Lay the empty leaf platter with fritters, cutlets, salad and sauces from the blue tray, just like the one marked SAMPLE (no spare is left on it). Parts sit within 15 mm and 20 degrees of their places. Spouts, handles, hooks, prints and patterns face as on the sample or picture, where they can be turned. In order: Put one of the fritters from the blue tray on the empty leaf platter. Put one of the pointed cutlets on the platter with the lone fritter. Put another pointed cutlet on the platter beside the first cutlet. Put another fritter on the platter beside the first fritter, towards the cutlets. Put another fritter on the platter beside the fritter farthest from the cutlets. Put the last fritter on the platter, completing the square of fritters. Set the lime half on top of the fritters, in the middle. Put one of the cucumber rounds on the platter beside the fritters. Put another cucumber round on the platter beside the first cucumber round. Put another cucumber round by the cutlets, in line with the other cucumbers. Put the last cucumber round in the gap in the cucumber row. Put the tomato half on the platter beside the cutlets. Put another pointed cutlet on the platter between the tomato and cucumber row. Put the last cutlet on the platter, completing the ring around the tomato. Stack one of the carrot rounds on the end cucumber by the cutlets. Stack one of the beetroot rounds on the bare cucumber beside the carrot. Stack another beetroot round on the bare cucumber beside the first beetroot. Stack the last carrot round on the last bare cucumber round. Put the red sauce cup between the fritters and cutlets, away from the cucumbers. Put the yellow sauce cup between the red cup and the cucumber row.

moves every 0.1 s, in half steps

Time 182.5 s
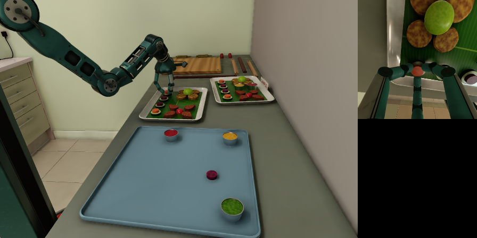C528 R481601522500600500451500413024t500480652i518510652m481511652e427570467

Rt500499500m499501500
Rt500498500i502501500m498501500
Rt500498500i502501500
Rt500497500i502501500m498501500
Rt500497500i502501500
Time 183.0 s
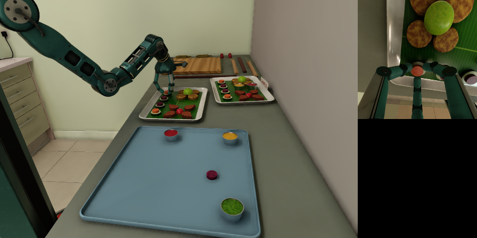C528 R481601522500600500451500413030t500477652i520511652m479512653e427570467

Ri502501500
hold
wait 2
R500492500
R500480496
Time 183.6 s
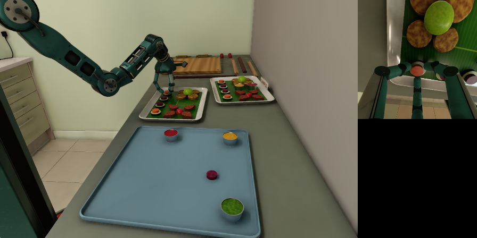C528 R481600522500600500451500413033t500475652i522512652m478513653e427570468

R501466484500502498500
R504458464t500497500i502501500m498501500
R505464427500506500500t500491500i507504500m493504500
R507476397500508502500t500488500i510506500m490506500
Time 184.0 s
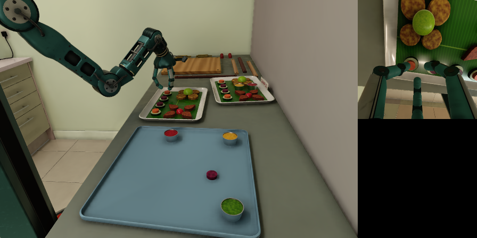C528 R482593514501600500449501414039t500472652i524514652m476514653e428571465

R508490377500508502500
R510496373500508500500
R510500373500508500500
R510502373498508500500
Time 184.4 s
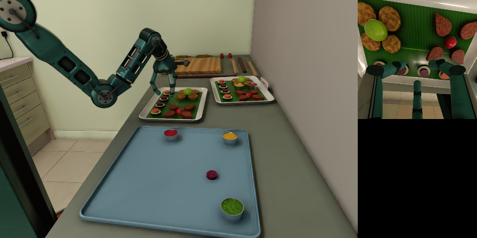C528 R484591489501600501444501417057t500463652i532518652m468519653e428576452

R510502373498508502500
R510500373498510502500
R512500373498510500500
R510500373498508500500
